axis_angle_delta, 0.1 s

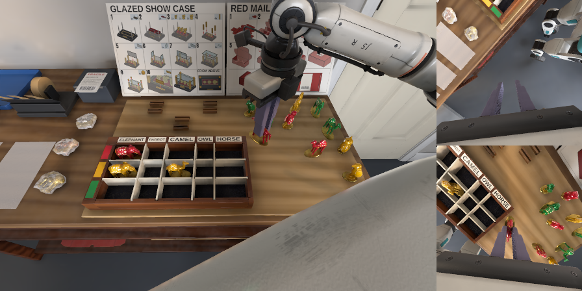R 403 -278 138, 0 0 -100, 27 -96 0, 15. L 329 381 241, 0 0 -100, -88 -47 0, 32. Base. Head -25 53. Camera 137 -32 519, 55 -26 -80, -42 -91 0

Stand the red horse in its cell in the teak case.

right position: 0.3 0.9 0.0; rotation: 0.00 0.00 -1.00 17.5; gripper: 0.0
left position: 0.0 0.0 0.0
base: 0.0 0.0 0.0
head: 0.2 0.0
